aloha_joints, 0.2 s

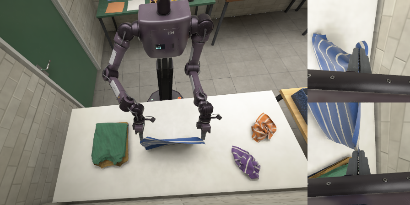R joints 33 34 -39 92 -44 -57 -5, 635 -182 1073, 62 -1 -79, 79 -1 62, 2. L joints 12 -6 2 93 11 -65 75, 638 216 1054, 62 0 -79, 79 -1 62, 1. Torso joints 941. Base. Camera 855 -23 2014, -45 -7 -89, 1 100 -9
[0.208, -0.112, 0.031, 1.617, 0.200, -1.143, 1.303, 0.01, 0.581, 0.597, -0.673, 1.602, -0.768, -0.998, -0.085, 0.01, 0.941, 0.000, 0.000, 0.000]

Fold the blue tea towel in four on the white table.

[0.176, -0.113, 0.031, 1.621, 0.204, -1.148, 1.298, 0.00, 0.551, 0.600, -0.675, 1.608, -0.777, -0.999, -0.073, 0.01, 0.941, 0.000, 0.000, 0.000]
